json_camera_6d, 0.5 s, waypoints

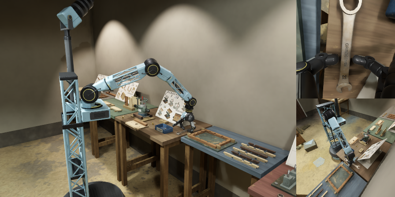R 337 284 1889, -7 95 31, -70 -27 67, 30, tips 0 -28 157, 30 122 159, 0 26 160, -30 124 157. Base. Camera 1564, -1 -97 -23
{"arm": {"position": [0.337, 0.284, 1.889], "rotation": [-0.714, 0.169, -0.679, -0.696, -0.267, 0.666], "gripper": 0.030, "thumb": [0.000, -0.028, 0.157], "index": [0.030, 0.122, 0.159], "middle": [0.000, 0.026, 0.160], "ring": [-0.030, 0.124, 0.157]}, "base": [0.000, 0.000, 0.000]}

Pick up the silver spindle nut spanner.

{"arm": {"position": [0.338, 0.285, 1.891], "rotation": [-0.714, 0.169, -0.680, -0.697, -0.271, 0.664], "gripper": 0.018, "thumb": [0.000, -0.022, 0.157], "index": [0.030, 0.125, 0.157], "middle": [0.000, 0.018, 0.160], "ring": [-0.030, 0.124, 0.157]}, "base": [0.000, 0.000, 0.001]}
